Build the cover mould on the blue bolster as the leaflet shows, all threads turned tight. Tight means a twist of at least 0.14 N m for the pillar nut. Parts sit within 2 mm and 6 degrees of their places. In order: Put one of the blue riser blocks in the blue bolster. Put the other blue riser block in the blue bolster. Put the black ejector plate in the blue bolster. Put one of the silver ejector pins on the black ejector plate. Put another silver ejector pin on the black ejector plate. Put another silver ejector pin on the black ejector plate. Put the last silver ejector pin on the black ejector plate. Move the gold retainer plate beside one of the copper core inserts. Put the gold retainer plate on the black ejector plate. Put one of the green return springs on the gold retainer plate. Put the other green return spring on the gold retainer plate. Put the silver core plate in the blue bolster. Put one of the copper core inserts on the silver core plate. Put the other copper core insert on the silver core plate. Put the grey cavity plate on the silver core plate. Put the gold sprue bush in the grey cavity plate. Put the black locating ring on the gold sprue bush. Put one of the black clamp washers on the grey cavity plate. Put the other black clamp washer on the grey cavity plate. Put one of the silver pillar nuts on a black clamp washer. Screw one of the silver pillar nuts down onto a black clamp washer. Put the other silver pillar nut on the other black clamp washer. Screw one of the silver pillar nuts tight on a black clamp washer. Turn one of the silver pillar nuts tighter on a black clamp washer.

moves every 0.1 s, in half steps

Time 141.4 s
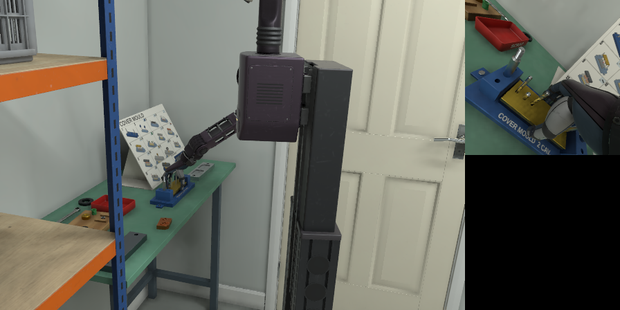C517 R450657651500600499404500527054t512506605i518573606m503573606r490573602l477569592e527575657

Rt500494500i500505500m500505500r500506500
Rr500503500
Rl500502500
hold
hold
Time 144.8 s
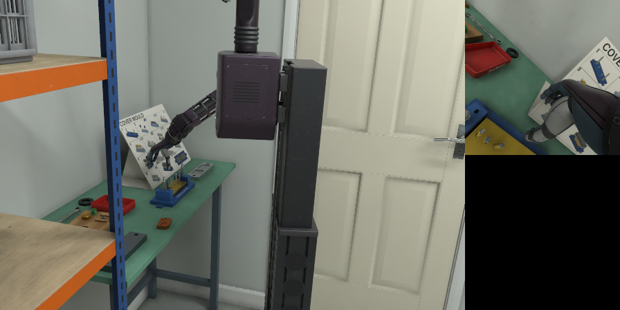C517 R435638655500600499403500526063t512501605i518577606m503577606r490577603l477576591e510557668

R471506425500476500500t500510500i500489500m500488500l500488500
R464506408500472500500t500510500i500489500m500488500r500489500l500492499
R462504401500470500500t500509500i500495500m500494500r500495500l500499499
R464504400500468500500t500504500i500494500m500496500r500494500l500498500
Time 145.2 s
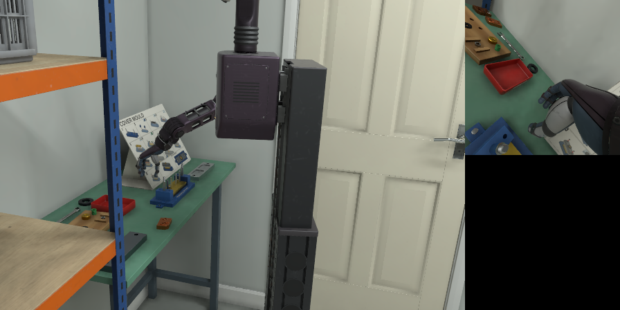C517 R427639635500600499400500505036t512514605i518563606m503562606r490564603l477563592e506570664

R464506402501468502500t500504499i500496499m500497499
R462506403501470502500t500503500i500497500m500499500
R462506403500470500500t501508498i500496499m500497499
R464506402500468500500t500501500i499500500m500499500
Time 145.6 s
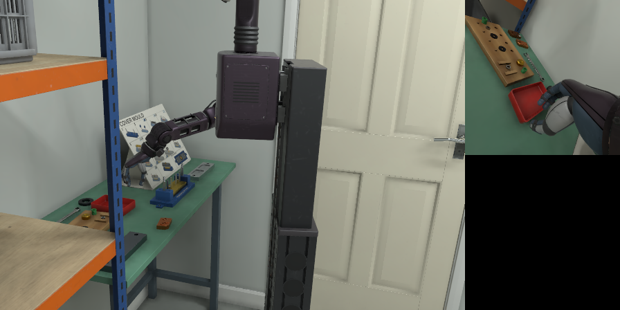C517 R419641614500600500402500481027t513520604i518559605m503559605r490560603l477562592e496583656

R464506402500468500500i500501500m500501500
R464506402500470500500
R462506403500470500500t500499500m500501500
R462506403500470500500
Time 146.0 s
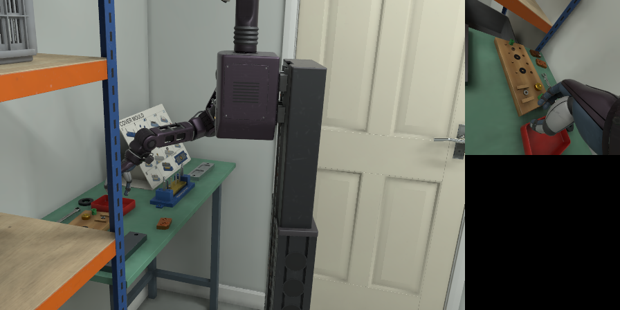C517 R412642595500600500408500461028t513519604i518559605m503560605r490560603l477562592e483592645

R464506402500470500500
R464506400500468500500
R464506402500470500500
R465504404498470501500
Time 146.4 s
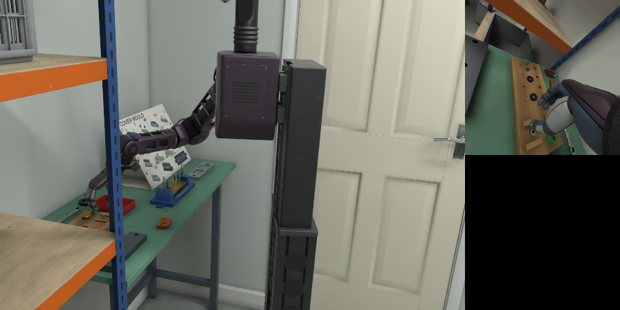C517 R403644574500600500420500440028t513519604i518559605m503560605r490560603l477562592e469595631

R464504402499470502500
R464506402501470502500
R464506402500470500500
R465504404500470500500
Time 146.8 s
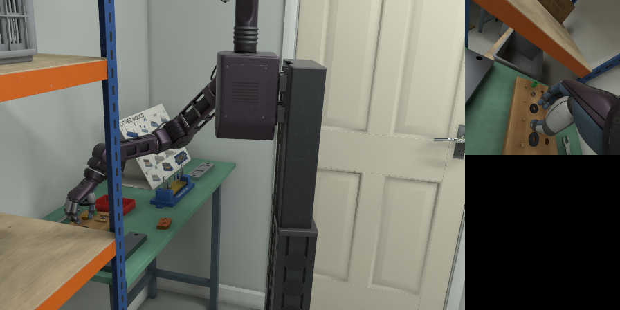C517 R395645553500600500436500423028t513519604i518559605m503560605r490560603l477562592e456594614

R466504410500470500500
R471504419501474502500
R478502438501482502500
R486502456500486500500
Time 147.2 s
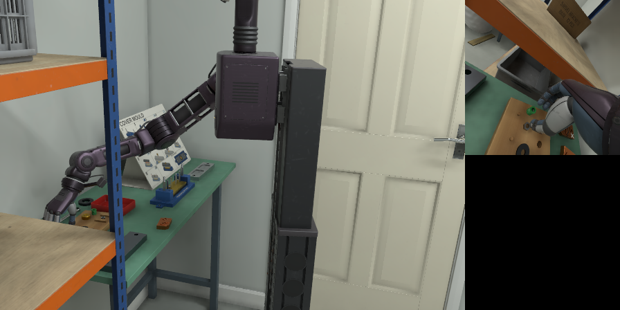C517 R388646534500600500453500412028t513519604i518559605m503560605r490560603l477562592e447589595

R494500479
hold
R502500499
hold
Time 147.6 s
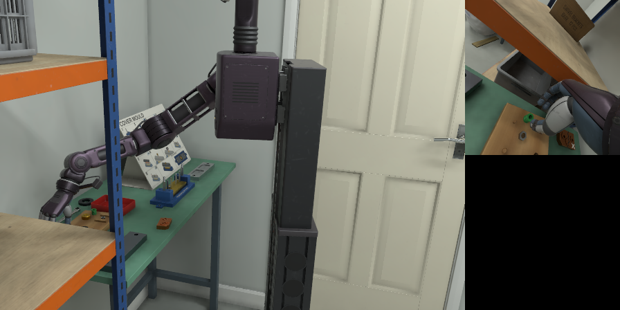C517 R386647530500600500457500410028t513519604i518559605m503560605r490560603l477562592e446587591

R502502499
R502518499
R504536499
R504540499501498502500
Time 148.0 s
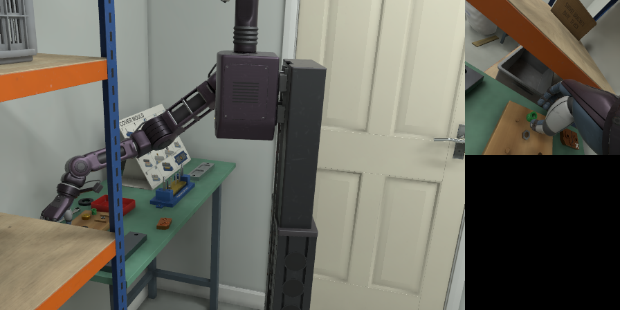C517 R386650530501600500457500410028t513519604i518559605m503560605r490560603l477562592e446588588

R502532499
R502518499
hold
hold
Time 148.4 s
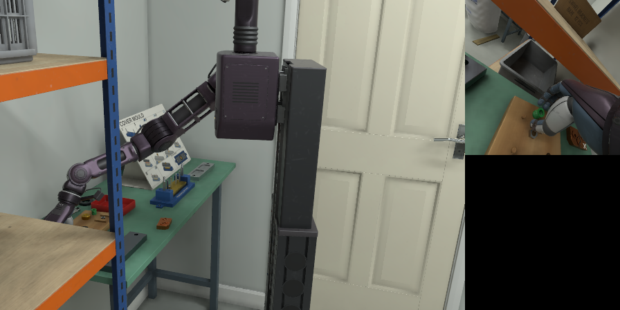C517 R386655530500600500458500409028t513519604i518559605m503560605r490560603l477562592e447588585

Rt500505500i500496500m500495500r500494500l500496500
hold
Ri500495500m500495500r500494499l500495500
Rt500504500i500495500m500495500r500494499l500495500
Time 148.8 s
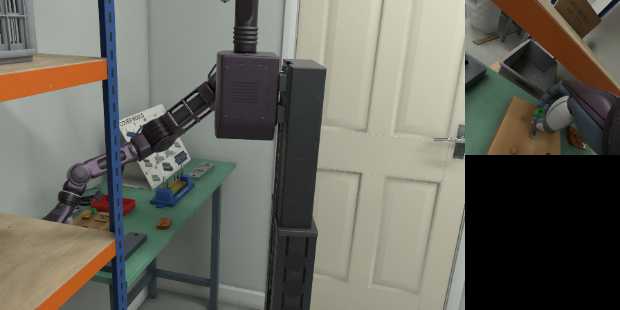C517 R386655530500600500458500409019t513523604i518555605m503555605r490554602l477557592e447588585

Ri500495500m500495500r500494500l500495500
Rt500503500i500495500m500495500l500494500
Rt500504500i500495500m500495500r500497500l500495500
Rt500504500i500496500
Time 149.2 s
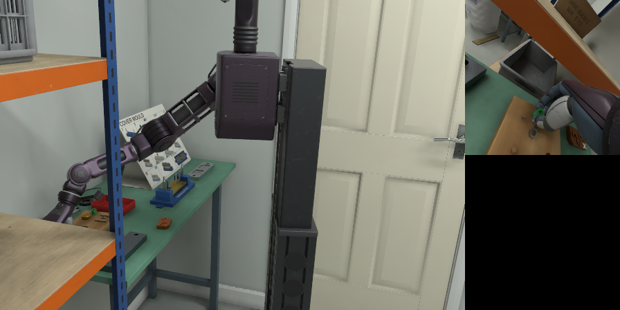C517 R386655530500600500458500409010t513526605i518549606m503549606r490548602l477550592e447588585

Rt500503499i500499499m500500499r500496500l500496500
Rt500505498i500499499m500500499
Rt500507498i499497499m500497499r500495500l500496500
hold
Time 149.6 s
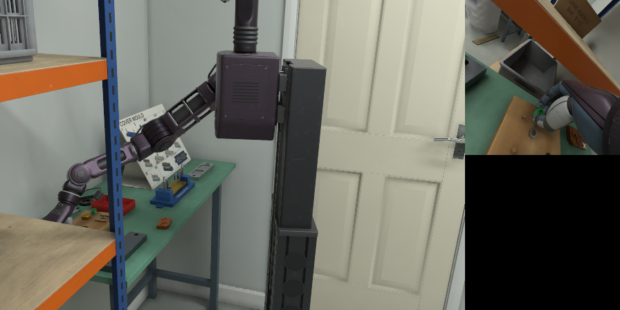C517 R386655531500600500458500409010t513527604i518549605m503550605r490544602l476546592e447588585

Ri500496499
hold
hold
hold
hold
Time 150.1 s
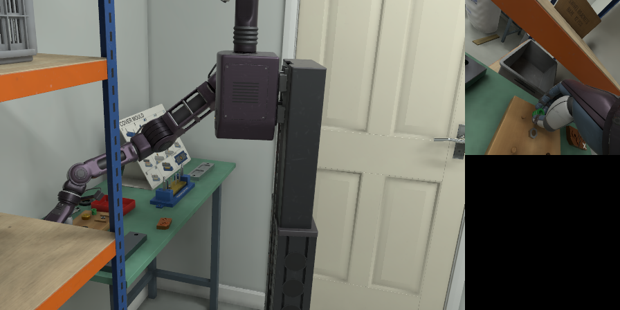C517 R386655530500600500458500409009t513527604i518549605m503549606r490542602l476545592e447588585

hold
R502500499
hold
hold
R502492499
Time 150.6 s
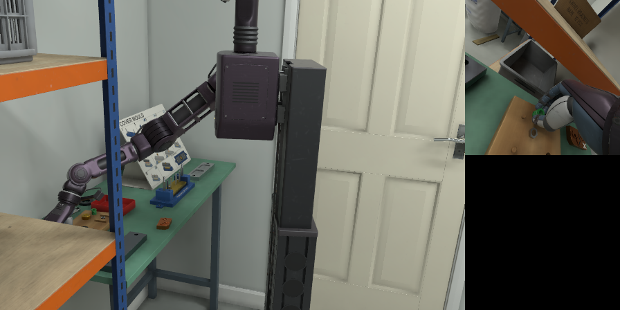C517 R386655531500600500458500409009t513527604i518549605m503549606r490542602l476545592e447588585

R502482499
R505466505499496502500
R510452514496490507500
R519458532495484512500
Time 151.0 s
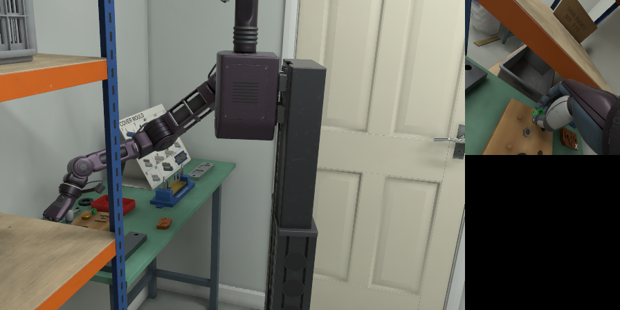C517 R387650531498600499460499409009t513527604i518549605m503549606r490542602l476545592e447589593

R529470552494480516500e520512592
R541478574493482519500
R550484588495484520500
R551486594497490519500
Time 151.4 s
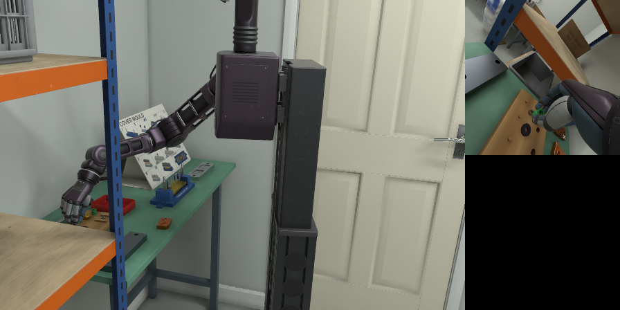C517 R395643547483598494474490404009t513527604i518549605m503549606r490542602l476545592e455592616

R552486596499496517500
R552486596500500515500
R551486592499504513500
R549486592501508510500
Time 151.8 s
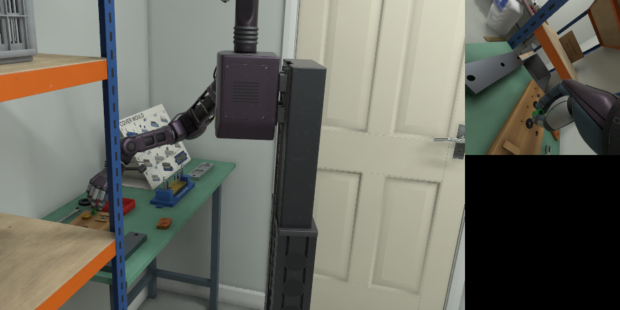C517 R406640568471596493476486404009t513527604i518549605m503549606r490542602l476545592e470591638

R549486592502512508500
R549486592504518505500
R548486590503522503500
R549486592501526502500t501506499i499497499m501496498
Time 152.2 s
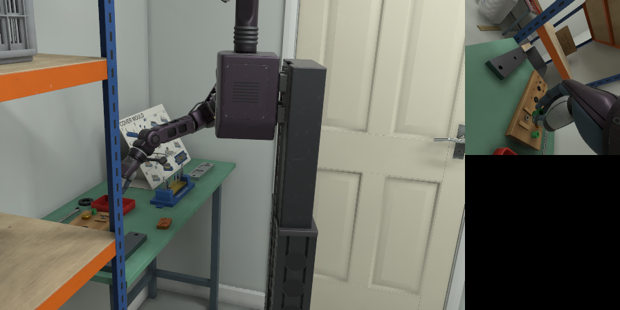C517 R415637586467594498467486407009t513527604i518549605m503549606r490542602l476545592e486583654

R546486591501528502500
R545486587502530499500
R542488582501532496500
R538490577498534494500
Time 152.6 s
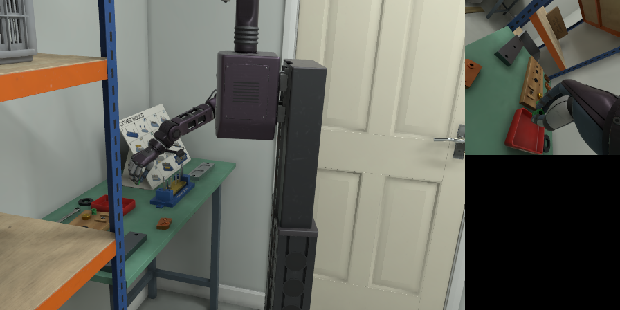C517 R426634609468594507444487418009t513527605i517549605m504549605r490542602l476545592e501570663

R536490569496534495500
R532490564496534495500
R529490560496534495500
R529492560496534495500e545470506
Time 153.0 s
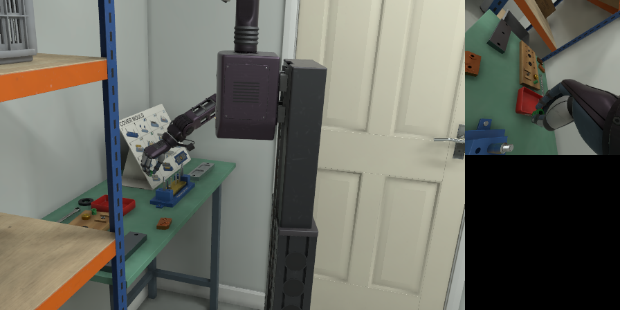C517 R433632622473596511427487433009t513527605i517549605m504549605r490542602l476545592e511560667

R528496556494534493500e552484500
R527500553494534493500e550496494
R527502553494534493500
R525504551494534493500
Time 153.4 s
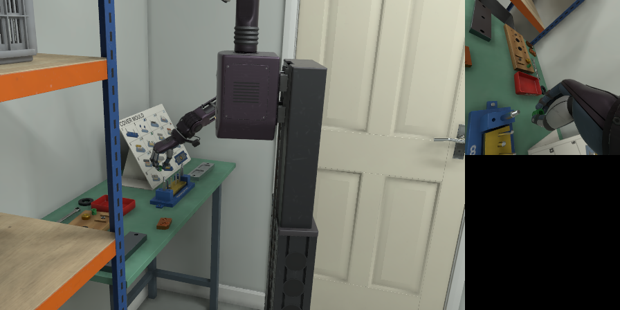C517 R440631636481597512411488457009t513527605i517549605m504549605r490542602l476545592e521558666

R522504550494534493500
R522502548494534493500e547516483
R521502546492534494500e548524478
R520504542492534494500e543530475
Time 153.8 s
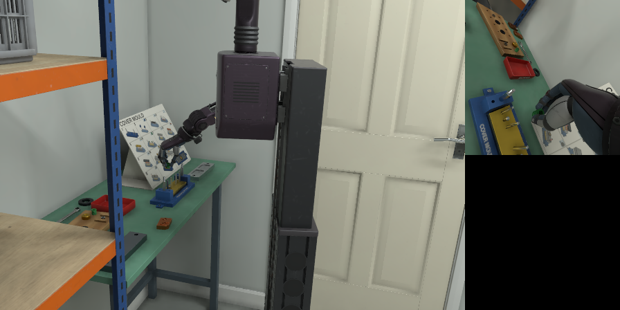C517 R445632646488599511403490479009t513527605i517549605m504549605r490542602l476545592e531561663

R519504538492534494500e537530475
R517502537492534494500e532530474
R516502535492534494500e526532474
R513508530492530494500e517530479
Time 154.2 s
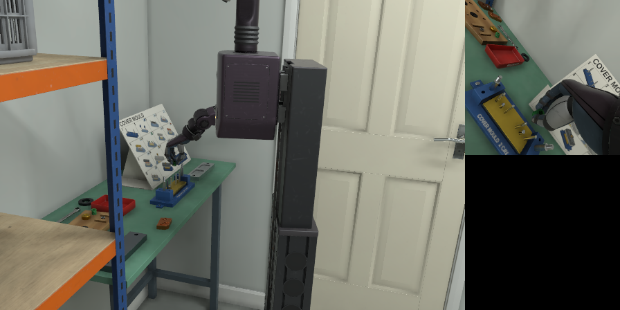C517 R450632656495600505400495508009t513527605i517548605m504549605r490542602l476545592e538568657

R510516522493526496500t499506498e508524485
R504538515495520495500e498530486
R503560512496516495500e491538484
R502558506497512497500
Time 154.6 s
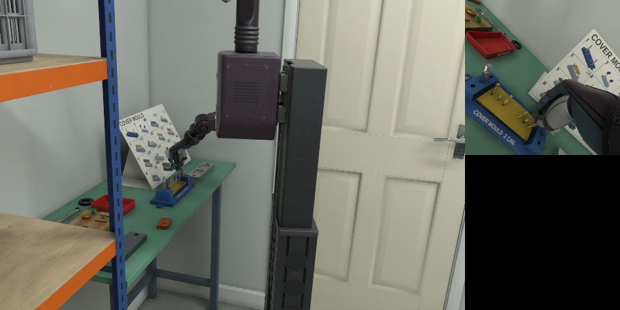C517 R452641660499600501403499524009t513527605i517548605m504549605r490542602l476545592e538575654

R501544502499508498500
R500522500
hold
hold
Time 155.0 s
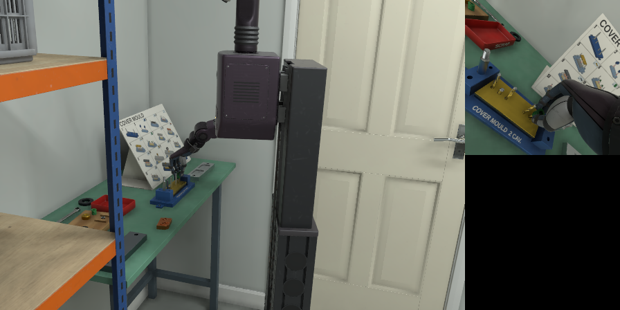C517 R452647661500600500404500528009t513527605i517548605m504549605r490542602l476545592e537579651

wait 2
R497500497
hold
R498500499
hold
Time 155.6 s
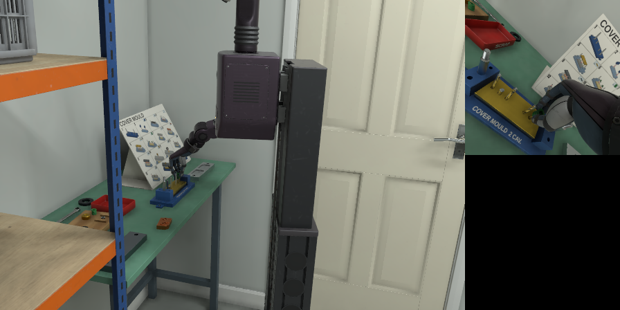C517 R452647661500600501404500528009t513527605i517548605m504549605r490542602l476545592e537579652

hold
hold
R499500496501500502500
hold
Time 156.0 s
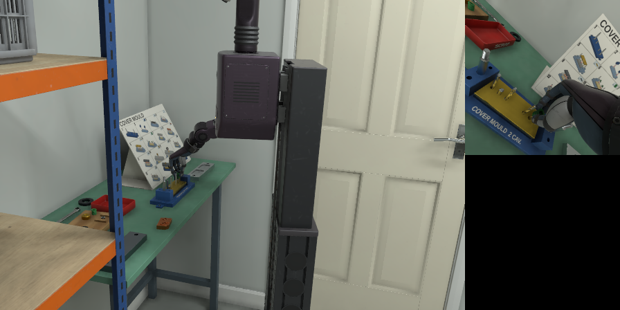C517 R452647661500600501404500528009t513527605i517548605m504549605r490542602l476545592e537579651

R499504498501500502500
R499510498
R499514498
R497516497
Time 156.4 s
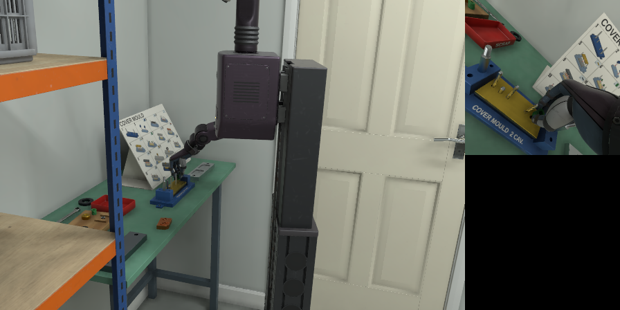C517 R452648661499600501404498528009t513527605i517548605m504549605r490542602l476545592e537580650

R497518497
R499520498
hold
hold
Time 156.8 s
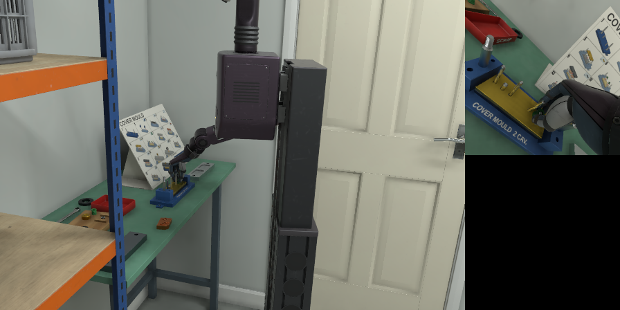C517 R452652661499600501404498528009t513527605i517548605m504549605r489543603l476545592e536582650

hold
Rt499503499i500499500m500499500
Rt500500501i500499500m500499500r500499500
Rt500498500i500502500m500502500r500502500l500502500
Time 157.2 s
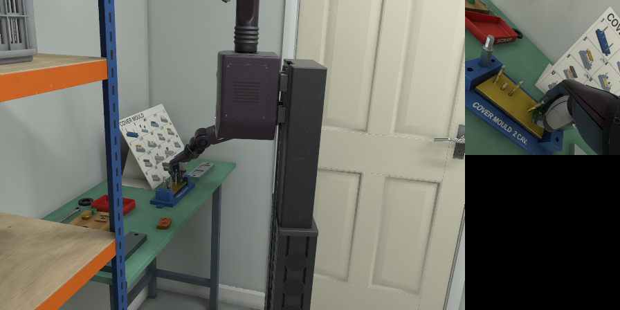C517 R452652661498600501404498528010t513526605i517549606m504549606r489543603l476545592e536582649

Rt500496500i500504500m500504500r500505500l500505500
Rt500491499i500511500m500511499r500516500l500513500
R499500498t500494500m500509500r501512499l500513500
Rr500511499
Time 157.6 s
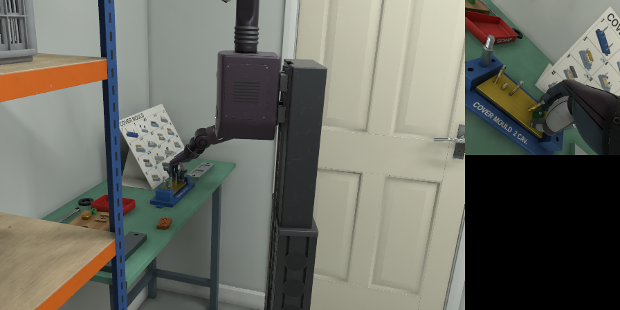C517 R452652661498600501404498528026t513519605i517558605m504558605r489555602l476556592e536582649

Ri500502500l501506500
hold
hold
hold
hold
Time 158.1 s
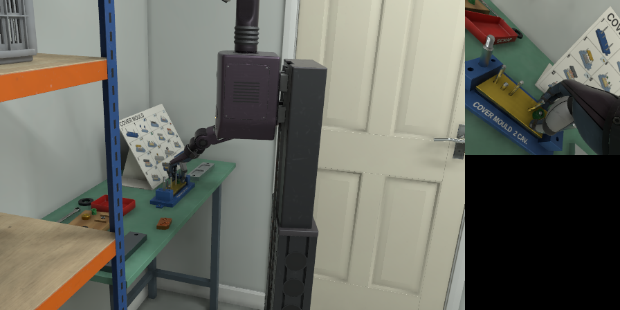C517 R452652661498600501404498528029t513518605i517560605m504560606r489561602l477562592e536582649

R499486498
R499470498
R499458498
R499454496
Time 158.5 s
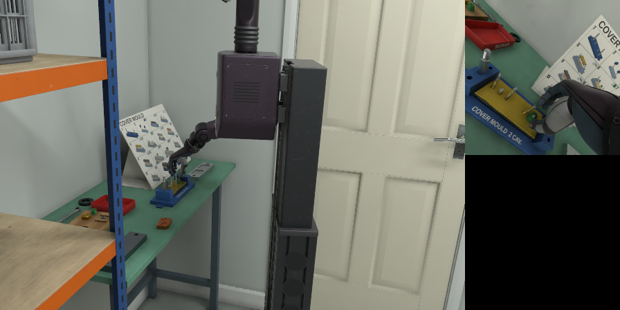C517 R452645661498600501404498528029t513518605i517560605m504560606r489561602l477562592e538579651

R498448499
R498444499
R499454498
R499466498
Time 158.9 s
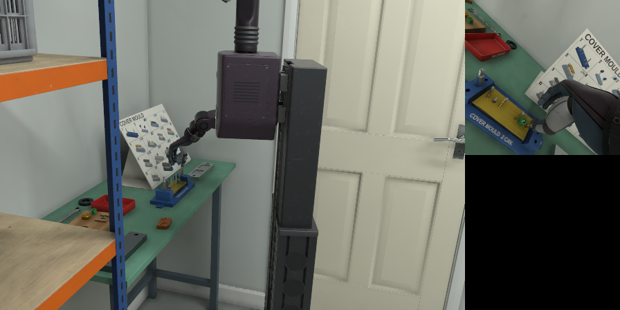C517 R452635661498600501404498528029t513518605i517560605m504560606r489561602l477562592e540574653

R499482498
hold
hold
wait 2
B496501500
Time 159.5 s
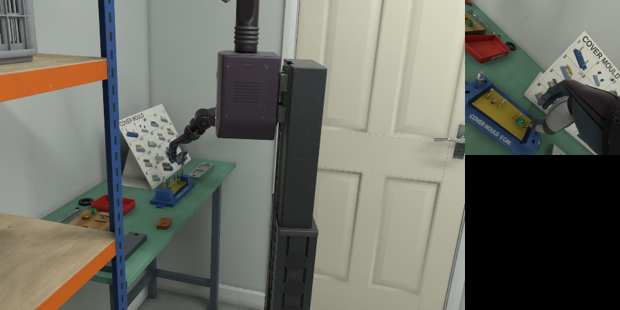C517 R452634661499600501404498528029t513518605i517560605m504560606r489561602l477562592e540572654

B485504501
B472508501
B466509501
B470508501
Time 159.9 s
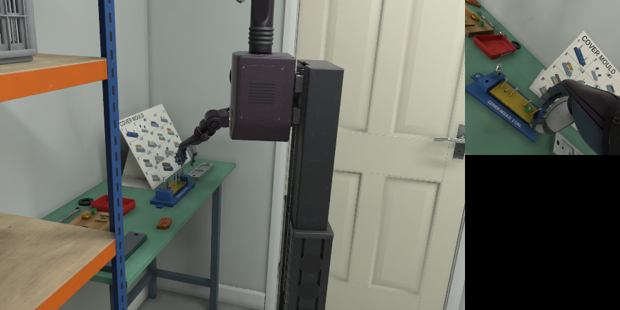C517 R464633657498600501404498528029t513518605i517560605m504560606r489561602l477562592e550572651

B483504500
hold
hold
hold
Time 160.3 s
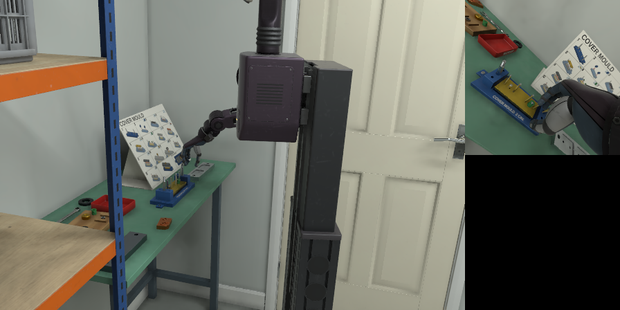C517 R465634657499600501404499528029t513518605i517560605m504560606r489561602l477562592e553573650

hold
hold
R503498497
hold
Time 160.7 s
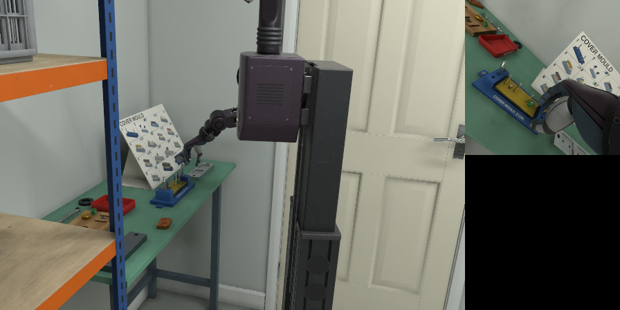C517 R466634656498600501404498528029t513518605i517560605m504560606r489561602l477562592e554573650

hold
hold
R479498479500498500500
R458498460500494500500
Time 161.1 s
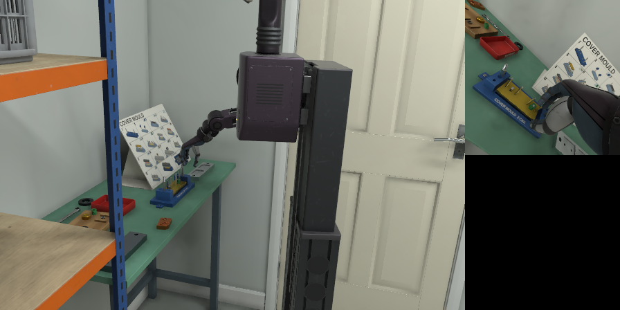C517 R463634654498600501404498526029t513518605i517560605m504560606r489561602l477562592e553573650

R437498445500490500500
R423500434500490500500
R420498429499490498500
R419498427499488498500
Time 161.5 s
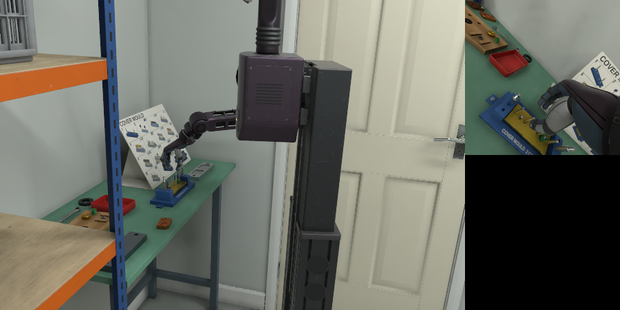C517 R447633640499600501402499519029t513518605i517560605m504560606r489561602l477562592e538581652

R421500427500488500500
R422502429500488500500
R422508429500488500500
R420516431500488500500
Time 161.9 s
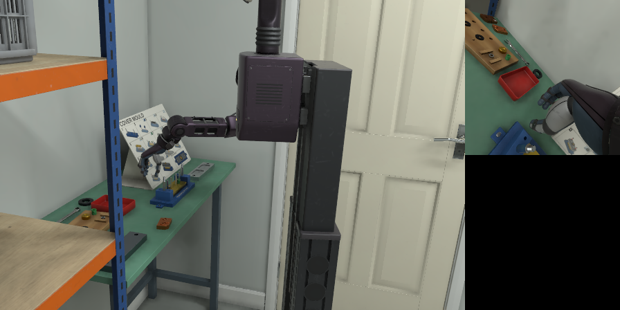C517 R430635625500600501400500510029t513518605i517560605m504560606r489561602l477562592e519591646

R422520430499490502500
R422520430499490502500
R424520430500488500500
R424522430500488500500
